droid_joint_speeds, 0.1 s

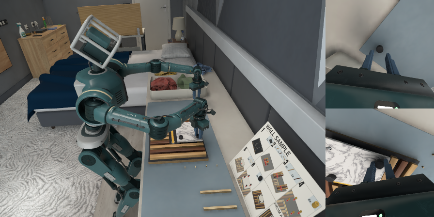R joints 80 24 -86 71 81 -87 -165, 557 -132 77, 0 0 -100, 52 -85 0, 24. L joints 84 29 -93 39 -89 82 -51, 626 330 70, 0 0 -100, -87 -49 0, 33. Torso joints 377. Base. Camera 358 -1075 858, 0 85 -53, 100 -4 -5

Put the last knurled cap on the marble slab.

[0.01, 0.00, -0.01, 0.00, 0.01, 0.00, 1.07, 1.00, 0.00, 0.00, 0.00, 0.00, 0.00, 0.00, 0.00, 0.70, -0.001, 0.000, 0.000, 0.00]
